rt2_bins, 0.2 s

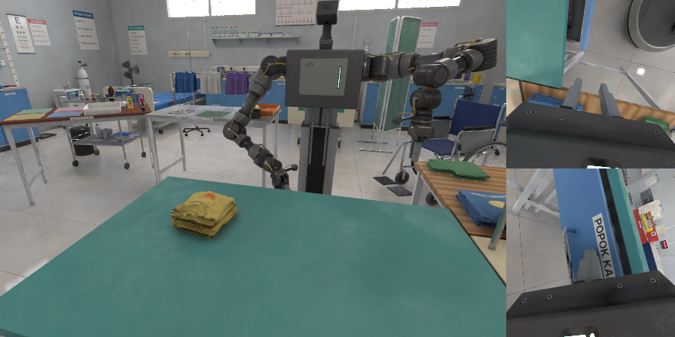R 490 -70 712, 73 58 -36, 44 0 90, 0. L 461 370 927, 7 0 -100, -100 0 -7, 33. Base. Camera 1576 63 1277, -89 -25 -37, -27 96 0

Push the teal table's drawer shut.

0 137 128 128 128 128 128 255 128 128 128 128 128 128 179 128 128 128
